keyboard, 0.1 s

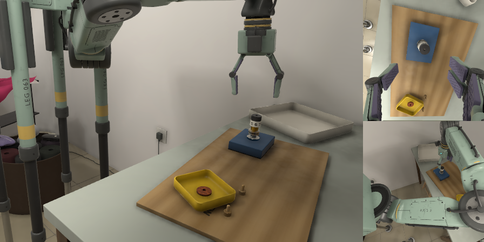R 199 178 734, 11 99 -5, 93 -12 -35, 90. Base. Camera 348, 2 35 94, 100 -7 0

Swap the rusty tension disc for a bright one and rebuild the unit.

> a16 r4 s15 k1 q3 l2 z30
